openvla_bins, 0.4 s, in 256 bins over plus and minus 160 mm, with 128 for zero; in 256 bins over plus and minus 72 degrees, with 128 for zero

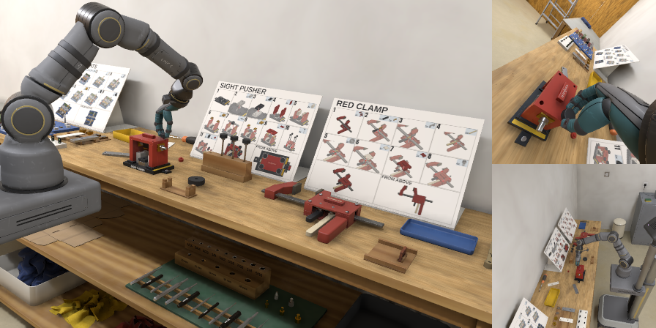R -259 -97 1335, -7 96 28, -71 -24 67, 17, tips 13 24 105, 20 53 105, 6 53 106. Base. Camera 422, 7 -96 -28

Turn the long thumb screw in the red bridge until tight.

128 128 128 122 204 150 5 128 128 128 128 128 128 128 128 128 128 128 128
